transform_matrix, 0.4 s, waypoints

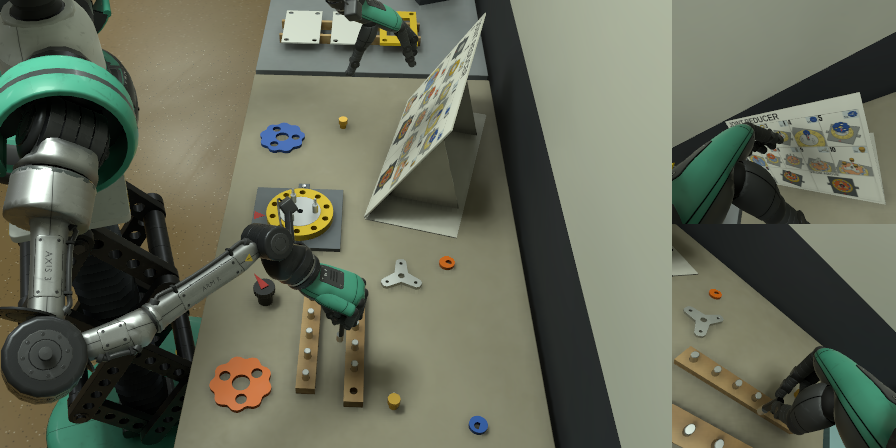R 362 -375 111, 2 -2 -100, 94 -34 3, 0, tips 15 36 124, 17 55 126, 6 44 64, -10 42 57, -22 41 52. L 555 8 313, 0 0 -100, -100 0 0, 96, tips 15 12 123, 21 -106 124, 4 -106 125, -13 -107 122, -28 -104 102. Base. Camera 141 -1041 1051, 21 67 -72, 95 -30 0
right matrix: 0.340 0.940 0.024 0.362 0.940 -0.340 -0.018 -0.375 -0.009 0.028 -1.000 0.111; gripper: 0.000; thumb: 0.015 0.036 0.124; index: 0.017 0.055 0.126; middle: 0.006 0.044 0.064; ring: -0.010 0.042 0.057; little: -0.022 0.041 0.052
left matrix: 0.001 -1.000 -0.001 0.555 -1.000 -0.001 0.000 0.008 0.000 0.001 -1.000 0.313; gripper: 0.096; thumb: 0.015 0.012 0.123; index: 0.021 -0.106 0.124; middle: 0.004 -0.106 0.125; ring: -0.013 -0.107 0.122; little: -0.028 -0.104 0.102
base: 0.000 0.000 0.000

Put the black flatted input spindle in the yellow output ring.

right matrix: 0.333 0.943 0.026 0.367 0.943 -0.332 -0.009 -0.275 0.000 0.028 -1.000 0.115; thumb: 0.016 0.047 0.121; index: 0.018 0.044 0.122; middle: 0.006 0.045 0.063; ring: -0.011 0.043 0.056; little: -0.022 0.042 0.051
left matrix: 0.001 -1.000 -0.001 0.556 -1.000 -0.001 0.000 0.008 0.000 0.001 -1.000 0.313
